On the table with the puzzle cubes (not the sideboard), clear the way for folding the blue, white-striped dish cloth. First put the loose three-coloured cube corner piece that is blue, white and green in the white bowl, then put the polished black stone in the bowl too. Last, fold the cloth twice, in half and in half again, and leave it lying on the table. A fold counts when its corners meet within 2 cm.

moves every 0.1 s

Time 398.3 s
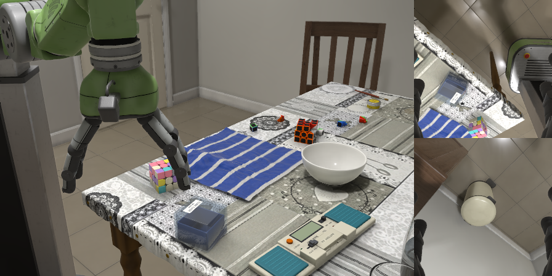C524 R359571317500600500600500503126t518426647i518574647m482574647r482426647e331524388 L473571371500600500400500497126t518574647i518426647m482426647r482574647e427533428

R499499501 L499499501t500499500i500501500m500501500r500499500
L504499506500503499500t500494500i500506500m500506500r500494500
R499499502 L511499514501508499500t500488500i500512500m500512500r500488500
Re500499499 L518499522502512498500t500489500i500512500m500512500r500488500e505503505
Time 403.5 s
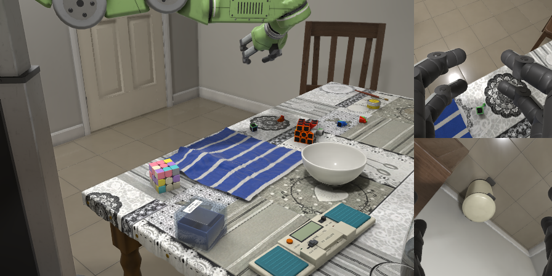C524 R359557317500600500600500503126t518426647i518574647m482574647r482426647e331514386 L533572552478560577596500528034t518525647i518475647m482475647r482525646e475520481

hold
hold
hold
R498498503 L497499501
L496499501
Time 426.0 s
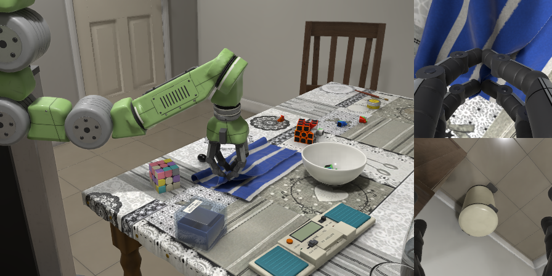C524 R358598318500600500600500503126t518426647i518574647m482574647r482426647e331556387 L511622469504599513596500472000t518504648i518494649m482490647r482506647e436586459

hold
hold
hold
hold
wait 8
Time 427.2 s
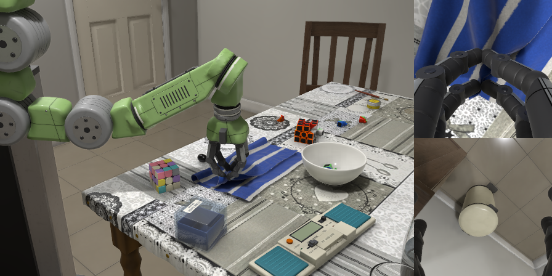C524 R358598318500600500600500503126t518426647i518574647m482574647r482426647e331556387 L510622469504599513596500472000t518504648i518494649m482490647r482506647e436586459

hold
hold
hold
hold
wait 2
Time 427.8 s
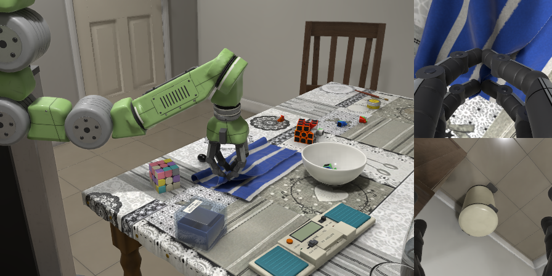C524 R358598318500600500600500503126t518426647i518574647m482574647r482426647e331556387 L510622469504599513596500472000t518504648i518494649m482490647r482506647e436586459

hold
hold
hold
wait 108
L499503497499500495500
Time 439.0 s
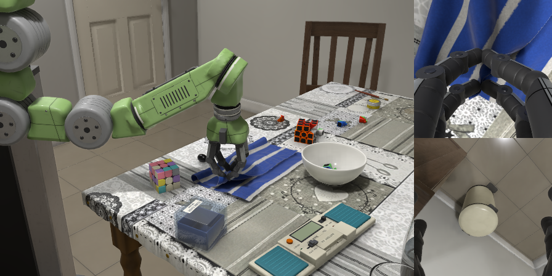C524 R358598318500600500600500503126t518426647i518574647m482574647r482426647e331556387 L511622469504599513596499472000t518504648i518494649m482490647r482506647e436586459

L499507493497500491500
L499507491497500490500
L500505493497500491500r500487494
L501503496498500494500t500494496i500512494m500509496r500493496
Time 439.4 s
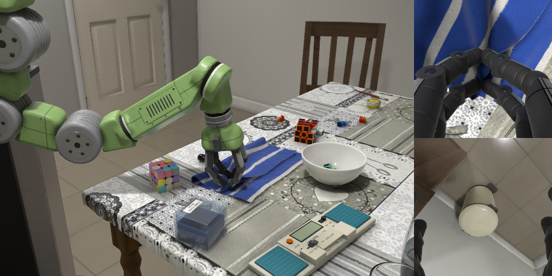C524 R358598318500600500600500503126t518426647i518574647m482574647r482426647e331556387 L511626465518598509595485473000t518504648i518494649m482490647r482506647e430594458

L502501499t500505498i500498497m500499499r500504499
L502499499t500513499i500490498m500492500r500511500
L503499500t500512499i500488498m500491500r500512500
L503499499i500490500
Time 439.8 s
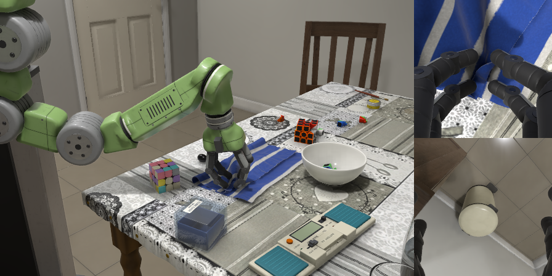C524 R358598318500600500600500503126t518426647i518574647m482574647r482426647e331556387 L513626464519598509595484473015t518516647i518485646m482484647r482515647e430595458

L504499497
L505499495r500501500
L505500494
L503502495
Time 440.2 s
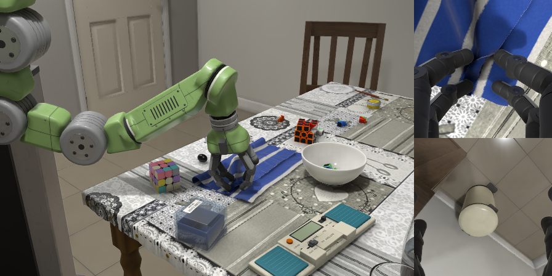C524 R358598318500600500600500503126t518426647i518574647m482574647r482426647e331556387 L515626462519598509595484473020t518518647i518482647m482482647r482518647e432595457

L501504497
hold
hold
hold
Re500499500 Le499497500
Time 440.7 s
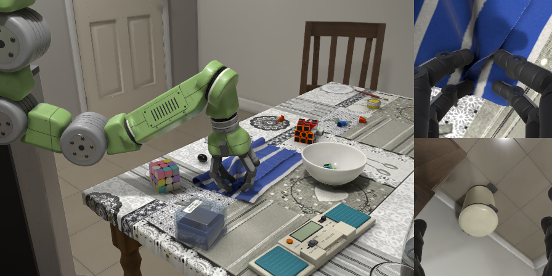C524 R358598318500600500600500503126t518426647i518574647m482574647r482426647e331556387 L515627461519598509595484473020t518518647i518482647m482483646r482518647e433596457

R499494501e500494500 L499496501m500498501e499493500
R499486501e500487500 L499488501e500487500
R499479501e500481499 L499480501e501482500
R499477501e500479499 L499477501e501479500
